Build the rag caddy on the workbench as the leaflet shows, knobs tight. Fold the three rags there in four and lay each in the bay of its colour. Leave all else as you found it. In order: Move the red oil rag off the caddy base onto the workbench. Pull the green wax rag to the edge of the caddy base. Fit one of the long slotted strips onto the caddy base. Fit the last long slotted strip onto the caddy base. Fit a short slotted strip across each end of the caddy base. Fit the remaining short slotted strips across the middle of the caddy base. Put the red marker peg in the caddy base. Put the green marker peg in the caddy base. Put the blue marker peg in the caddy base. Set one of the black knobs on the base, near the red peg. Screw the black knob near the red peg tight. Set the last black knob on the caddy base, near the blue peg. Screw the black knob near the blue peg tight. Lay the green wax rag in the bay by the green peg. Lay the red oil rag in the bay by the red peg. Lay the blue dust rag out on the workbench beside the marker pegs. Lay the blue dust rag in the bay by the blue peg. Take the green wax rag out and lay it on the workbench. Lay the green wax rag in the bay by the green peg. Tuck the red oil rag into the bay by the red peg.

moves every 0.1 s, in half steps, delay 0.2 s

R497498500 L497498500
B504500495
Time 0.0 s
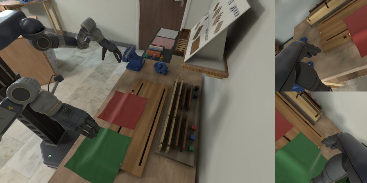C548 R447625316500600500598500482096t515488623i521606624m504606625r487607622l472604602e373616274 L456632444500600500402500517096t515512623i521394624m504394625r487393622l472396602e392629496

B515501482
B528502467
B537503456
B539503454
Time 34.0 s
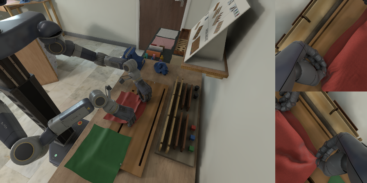C548 R488664347503600499600497503000t516545622i521558625m504557624r487553622l472555609e402629295 L511671390505600496426507567000t516454620i521444623m504441624r487443621l472441609e433643460

Lt501493497i499506498m500503499r500502500l500502500
hold
Li499507498
hold
L496512502t501493497
hold
Lt501492497
Ll500501500
hold
Li500507498m501502500r500501500
hold
R499496499 L495504503503500503500
R497492500 L492492503504500504500i500508497m500503499
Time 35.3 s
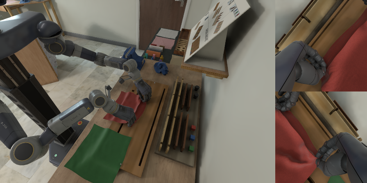C548 R488664347503600499600497503000t516545622i521558625m504557624r487553622l472555609e402629295 L510671390505600495426507567000t516453621i521445624m504442624r487446621l472444609e433643460

R496484502 L488476505504500504500t501492497l500501500
R490478502501500499500 L483458507503500503500r500501500
R485472502 L479452508503500503500t502492497i499508497
R479470505 L474454509m500502500
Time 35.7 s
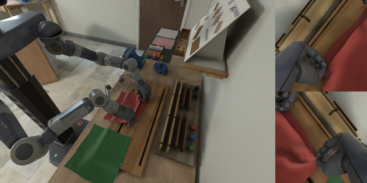C548 R488661347503600499600497503000t516545622i521558625m504557624r487553622l472555609e403628294 L509668391503600498426503567000t515452620i521445624m504445623r487446621l472444609e435641461

R479472505 L475460510501500501500t500506504i500502501m500501502r500504500l500506500
R487484502500500503500 L485478505t500506504m500502502r500504500
Ri499490496 Lt500503503i500504500m500503501r500501500l501501500
L499500499t501500500m500501500
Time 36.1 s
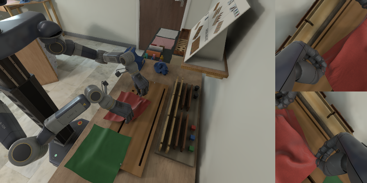C548 R484656349503600500600497503000t516545622i521558625m504557624r487553622l472555609e403627293 L504659393502600499425502567000t515455623i521444626m504445625r487449621l472448610e435639463

R497498500 Lt501490497i499507498m500503499
Lt502483493i499510496m500505498
R497498500 Lt502486494i499509496m500504498
R499500499 Lt502491496i499506497m500502498r500499500l500498500
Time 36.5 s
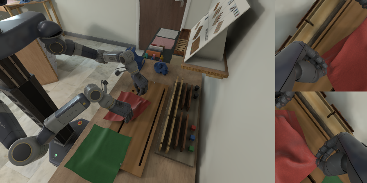C548 R484656349502600500600498503000t516545622i521558625m504557624r487553622l472555609e403627294 L504659393501600499426502567000t514456624i521447626m504448625r487449621l473448610e435639463

L500500497t501500500i499502499m500499500r500497500l500497500
Lt501510501i500495500m500494500r500492500l499492500
R499502499 L501500496t500508501i501497501m500496501r500495500l500495500
L503502497t500511500i501492500m500492500r500493500l500492500
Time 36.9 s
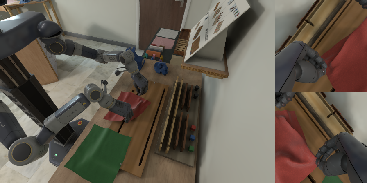C548 R484656349502600500600498503000t516545622i521558625m504557624r487553622l472555609e403627294 L504659393501600499426502567000t514456624i521446625m504447625r487447621l473445610e435638463

R499502499 L503502497t500504500i500497499m500497500r500497500l500497500
L501500499t501507500i499494499m500493500r500494500l500494500
R499500499 L501500499t501504500i499497500m500496500r500496500l500497500
R500500500 L501502496t500507500i500494500m500494500r500494500l500494500
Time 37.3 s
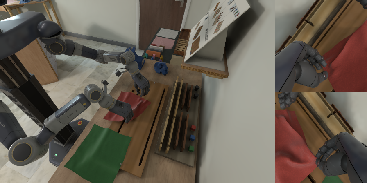C548 R485656349502600500600498503000t516545622i521558625m504557624r487553622l472555609e403627294 L505660392501600499426502567011t515466624i521440625m504440625r487439621l472437610e436638462

R500502500500500503500 L501502496t500504500m500497500
L501502496501500501500t500506500i500494500m500494500r500494500l500494500
R497500500500500500500 L503500497t500503500m500496500r500497500
R497500500 L503500497t500506500i500494500m500494500r500495500l500495500
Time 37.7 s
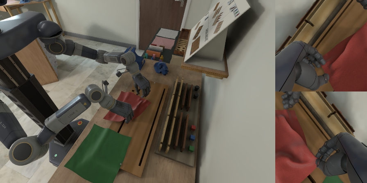C548 R485657348501600500600499503000t516545622i521558625m504557624r487553622l472555609e403627294 L506660392501600499426501567024t515473624i521434625m504434625r487433621l472431610e436638461

L500500497t500504500i500496500m500497500
R499500499 L500500497t500506500i500495500m500495500r500494500l500495500
R500502500 L503502497r500496500
L503502497t500506500i500495500m500494500r500495500l500495499
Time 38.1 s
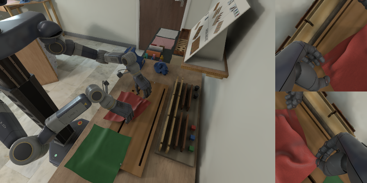C548 R485657349501600500600499503000t516545622i521558625m504557624r487553622l472555609e403627294 L507661391501600500426501567036t515479624i521427625m504428625r487427621l472425610e437638461

L503500497t500503500m500497500
R499500499 L501500496t500505500i500495500m500495500r500495500l500494500
R499502499 L500500497m500497500r500497500l500497500
L500502497t500506500i500495500m500495500r500495500l500495500
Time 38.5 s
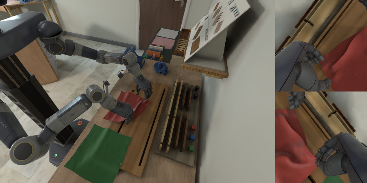C548 R485657349501600500600499503000t516545622i521558625m504557624r487553622l472555609e403627295 L508662391501600500426501567047t515484624i521422625m504422625r487422621l472420609e438638460

R500500500 L501502496t500503500i500498500m500498500r500497500l500498500
R500500500501500501500 L503502497t500506500i500494500m500494500r500494500l501497500
R500500500 L503502497t500502500i500498500m500497500r500498500
R499502499 L503504497t500506500i500494500m500494500r500494500l500494499
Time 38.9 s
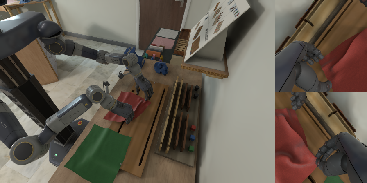C548 R486658349501600500600499503000t516545622i521558625m504557624r487553622l472555609e403627295 L509662390501600500426501567057t515490624i521417625m504417625r487416621l472414609e438638459

R499502499 L503506497501500501500t501502500i500498500m500498500r500498500l500498500
R500504500 L500516497t501504500i500496500m500496500r500496500l500499500
R501506501 L500524497l500498499
R501506501 L500524497
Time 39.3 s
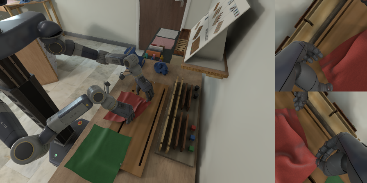C548 R486659349501600501600499503000t516545622i521558625m504557624r487553622l472555609e403628295 L510664390500600500426500567067t515494624i521412625m504412625r487411621l472410609e438638458

R500504500 L501516499
L499508499
L497502500
hold
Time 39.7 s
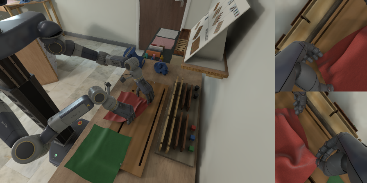C548 R487660349500600501600499503000t516545622i521558625m504557624r487553622l472555609e404628296 L511669389500600500426500567071t515496624i521410625m504410625r487409622l472407608e437639458

hold
hold
L499502499
L499504499
L496506499
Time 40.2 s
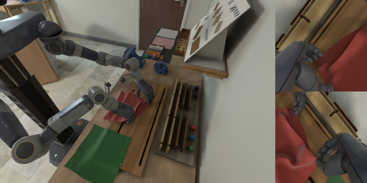C548 R487660349501600501600499503000t516545622i521558625m504557624r487553622l472555609e404628296 L511669389500600500426500567071t515496624i521410625m504410625r487409622l472407608e437640458

L496508499
L497508500
L497508500
L497510500
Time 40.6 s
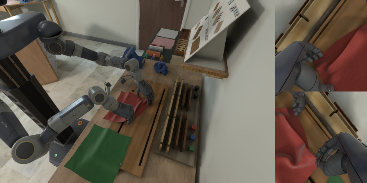C548 R487660349501600501600499503000t516545622i521558625m504557624r487553622l472555609e404628296 L511671389500600500426500567071t515496624i521410625m504410625r487409622l472407608e436640458

L497510500
R500500500499500501500 L497512500m500500501
R500500500 Lt500500501
hold
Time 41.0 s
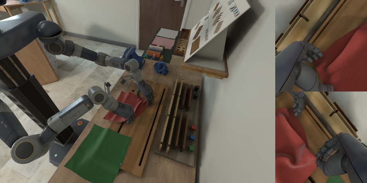C548 R487660349500600500600499503000t516545622i521558625m504557624r487553622l472555609e404628296 L511671389501600500426501567072t515497624i521410625m504410625r487409622l472407608e436641458

hold
L497512500
L497510500m500499501
hold
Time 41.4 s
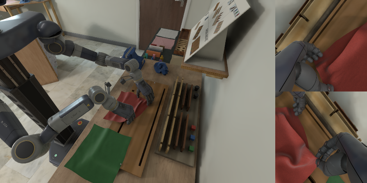C548 R487660349500600500600500503000t516545622i521558625m504557624r487553622l472555609e404628296 L511671389501600500426500567072t515497625i521410625m504411625r487409622l472407608e437641457

Lt499499500m500498501
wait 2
Lt500501499i500502500m500500501r500504500l500504501
Lt500494500i500506500m500502500r500507500l500507502
Lt500485500i500510500m500505500r500507500l500507501
L496510502t501481500i500511500m500507500r500505500l500505500
Lt501481499i500509500m500507500r500504500l500504500
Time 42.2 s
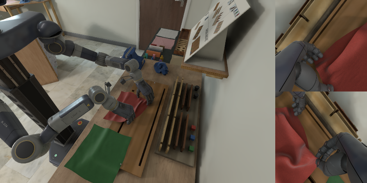C548 R487660349500600500600500503000t516545622i521558625m504557624r487553622l472555609e404628296 L511671389501600500426501567065t515494624i521416625m504412625r487416621l472414609e436641457

Lt501489499i500506500m500507500r500507500l500506500
Lr500505500
Lt500503500i500499500m500501500r501500500l500499500
Lt500509500i500494500m500496500r500494500l501496500
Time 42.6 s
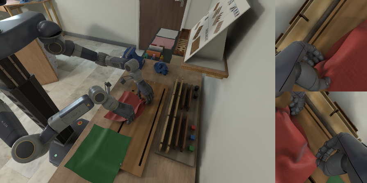C548 R487660349500600500600500503000t516545622i521558625m504557624r487553622l472555609e404628296 L511671389501600500426501567042t515479624i521423625m504420625r487423622l472421609e437641457

Lt500511501i500493501m500495501r500493500l500493500
Lt500511501i500492501m500495501l500495500
Lt500509500i500493500
Lt500507500m500497500
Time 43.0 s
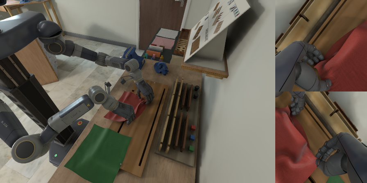C548 R487660349500600500600500503000t516545622i521558625m504557624r487553622l472555609e404628296 L511671389501600500426501567055t515488624i521418626m504417625r487416622l472414609e436641458

Lt500505500m500497500
Lt501497500i500501500m500500501r500506500l500506500
Lt501489500i500505500m500503500
Lt501481499i500509500m500505500
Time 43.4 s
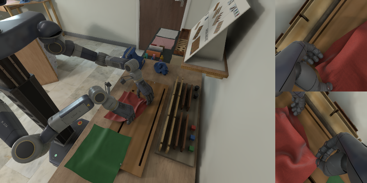C548 R487660349500600500600500503000t516545622i521558625m504557624r487553622l472555609e404628296 L511671389501600500426501567062t514492624i521414625m504416625r488417622l472415609e436641457

Lt501478498i500510500m500506500
Lt502482497i500510499m500506499r500503500l500503500
Lt501492499m500506500r500506500l500506500
Lt500499500
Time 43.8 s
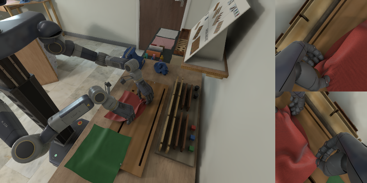C548 R487660349500600500600500503000t516545622i521558625m504557624r487553622l472555609e404628296 L511671389501600500426501567033t516471622i521422625m504422625r488422622l472420609e436641457

Lt499506501i500501500m500501500r500501500l500501500
Lt499513502i500497501m500497501r500496500l500496500
Lt499515502i500496501m500496501r500495500l500495500
Lt500513501i500496501m500496501l500496500
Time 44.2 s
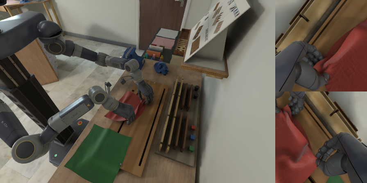C548 R487660349500600500600500503000t516545622i521558625m504557624r487553622l472555609e404628296 L511671389501600499426501567033t515473623i521425624m504425624r488425622l472423609e436641457

Lt500511501i500496501
Lt500509501i500496501m500497501r500499500
Lt500507501i501496501
L497512500t501497500i500501500m500500501r500506500l500507500
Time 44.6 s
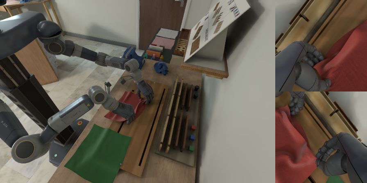C548 R487660349500600500600500503000t516545622i521558625m504557624r487553622l472555609e404628296 L511671389501600500426501567048t515485624i521423625m504422625r488422622l472419609e436641458

Lt501489499i500505499m500502500
Lt501481497i500509498m500504499
Lt502480497i500510499m500505499r500502500
Lt502484497i500508499m500506499r500503500l500502500
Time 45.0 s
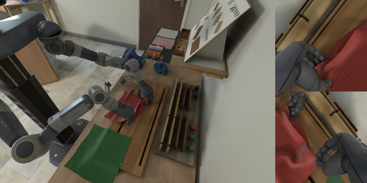C548 R487660349500600500600500503000t516545622i521558625m504557624r487553622l472555609e404628296 L511671389501600500426501567038t515478624i521427625m504423625r488427622l472426609e436641457

Lt501494499i500505500m500504500r500504500l500504500
Lt500501500m500503500r500505500l500505500
Lt499504502m500502501r500505500l500505500
Lt499504502i500501501r500503500l500503500
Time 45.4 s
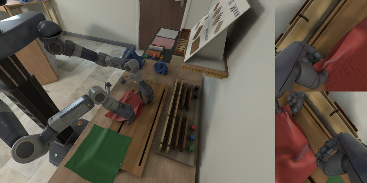C548 R487660349500600500600500503000t516545622i521558625m504557624r487553622l472555609e404628296 L511671389501600499426501567018t516465621i521433624m504429624r488431622l472430609e436641457

Lt499505502i500499501r500499500l500499500
Li500497501m500499501r500499500l500499500
L496512502t500499500i500500501m500501500r500502500l500502500
Lt500493499i500503500m500502500
Lt501488497i500506499m500504500
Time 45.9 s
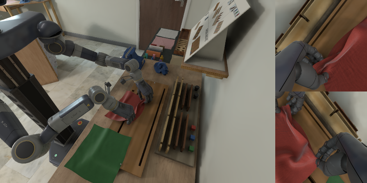C548 R487660349500600500600500503000t516545622i521558625m504557624r487553622l472555609e404628296 L511671389501600499426501567022t515469623i521434625m504430625r488434622l472432609e436641457

Lt501486496i500508498m500505499r500502500l501501500
Lt501489496i500508498m500504499r500502500l501502500
L493510502t501493498i500506499m500503500r500503500l500503500
L493510502t500495498m500502500
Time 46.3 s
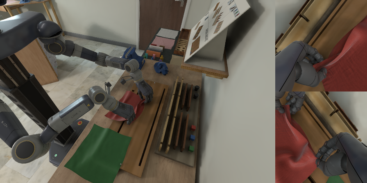C548 R487660349500600500600500503000t516545622i521558625m504557624r487553622l472555609e404628296 L511671389501600499426501567002t517455620i521440623m504436624r488437622l473435609e436641457

Lt500494498i500505499m500502500r500502500l500502500
L496512502i500506499m500503500r500502500l500502500
Lt500493498
Lr500502500
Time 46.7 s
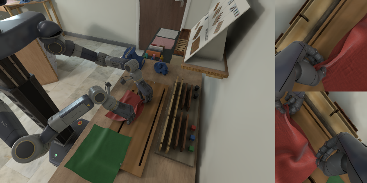C548 R487660349500600500600500503000t516545622i521558625m504557624r487553622l472555609e404628296 L511671389501600499426501567001t517455620i521441624m504438624r488440622l472438609e436641457

L494514500t500492497i499507498m500503499l500501500
Lt500491497r500502500l500502500
hold
L496512502i500508498
Lm500503499
Lt501491496
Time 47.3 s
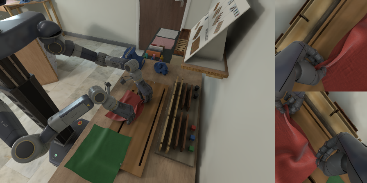C548 R487660349500600500600500503000t516545622i521558625m504557624r487553622l472555609e404628296 L511671389501600499426501567000t516455621i521440625m504439624r488443622l472440609e436641457

L496514502l500501500
Li500509497m500504499r500501500
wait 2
R499496499 L493502502
R500490497 L489490503
R500484497 L488472505t500490496
R497478497 L485456505501500501500
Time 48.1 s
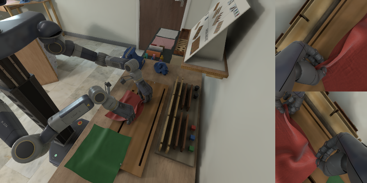C548 R487660349500600500600500503000t516545622i521558625m504557624r487553622l472555609e404627296 L511671389500600500426500567000t517455621i521441625m504440624r488444622l472441609e436641458

R490472499 L479452508
R486470501 L477454511
R483468504500502500500 L474458511500498500500
R482466502 L472460510
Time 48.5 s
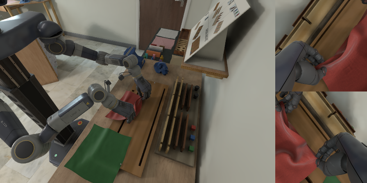C548 R486655349500600500600500503000t516545622i521558625m504557624r487553622l472555609e405625295 L507662391500600501426499567000t517455621i521440625m504440624r488444622l472441609e437639460

R480464504500502500500e504482493 L472460510501498501500e502486515
R478464504500502500500 L471460512e502484515
R476466506500502500500 L470462513500498500500e499488513
R476466506500502500500 L470462513500496500500
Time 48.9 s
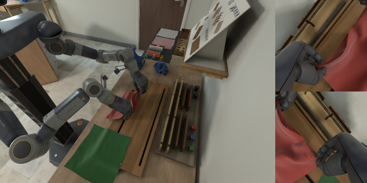C548 R483647350500600500600500502000t516545622i521558625m504557624r487553622l472555609e406622294 L502653394499600501425499566000t517455621i521440625m504440624r488444622l472441609e437636463

R475466507500502500500 L468464512
R472466507500502500500 L467464510
R469468510500504500500 L465466512500498500500
R467468510 L465466512500496500500
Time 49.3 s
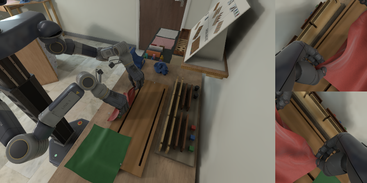C548 R478640351500600500600500500000t516545622i521558625m504557624r487553622l472555609e406619294 L495646397500600501423499564000t517455621i521440625m504440624r488444622l472441609e436635466

R467468510500502500500 L464468513
R468470509500502500500 L464470511501498501500
R475478507500502500500 L471476509501498501500
R482484505 L479482505
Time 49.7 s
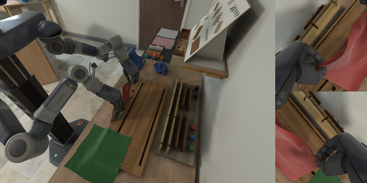C548 R471633353501600500600499498000t516545622i521558625m504557624r487553622l472555609e407617294 L488639399500600500422500563000t517455621i521440625m504440624r488444622l472441609e435634469

R490490502 L489490501
R494496500 L496496499
hold
hold
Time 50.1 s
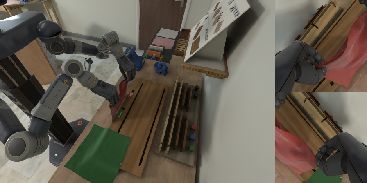C548 R468630355501600500600499497000t516545622i521558625m504557624r487553622l472555609e408616294 L484635400499600501421499562000t517455621i521440625m504440624r488444622l472441609e435633469

hold
R497500497500502500500
hold
hold
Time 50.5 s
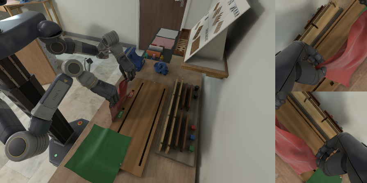C548 R468630355501600500600499497000t516545622i521558625m504557624r487553622l472555609e408616294 L485635400499600501422499562000t517455621i521440625m504440624r488444622l472441609e435633469

R497498500
L497498500500498500500
R500494497500502500500 L500488500500496500500
R503490497500506500500 L503476500500494500500e514480499
R504488496500506500500 L504472498500494500500e516476501
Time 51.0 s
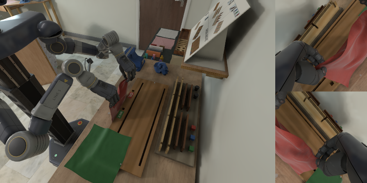C548 R468630354500600500600500496000t516545622i521558625m504557624r487553622l472555609e408616294 L485635401499600501421499561000t517455621i521440625m504440624r488444622l472441609e436632469

R503488497500506500500 L504476498500494500500
R500492497 L503484500
hold
hold
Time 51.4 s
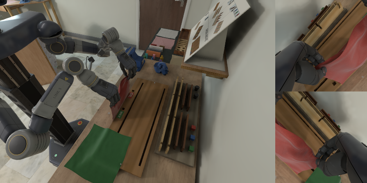C548 R469628354500600500600500492000t516545622i521558625m504557624r487553622l472555609e409614295 L486630401499600501418499558000t517455621i521440625m504440624r488444622l472441609e438628469

hold
hold
hold
L496500499
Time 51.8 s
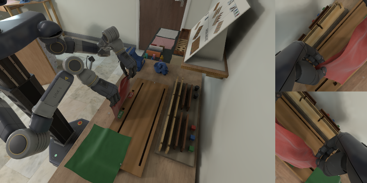C548 R469628354500600500600500492000t516545622i521558625m504557624r487553622l472555609e409614295 L486630401499600501418498558000t517455621i521440625m504440624r488444622l472441609e438628469

hold
hold
hold
R493506502e498500496 L493506502
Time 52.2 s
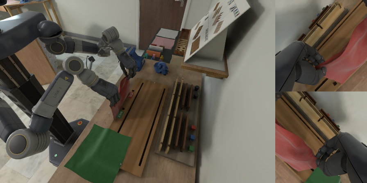C548 R469628354500600500600500492000t516545622i521558625m504557624r487553622l472555609e409614295 L486630401499600501418498558000t517455621i521440625m504440624r488444622l472441609e438628469

R487512502e495504493 L487512502
R480518504 L482518505
R478522507 L478522507
R475524507 L475524507
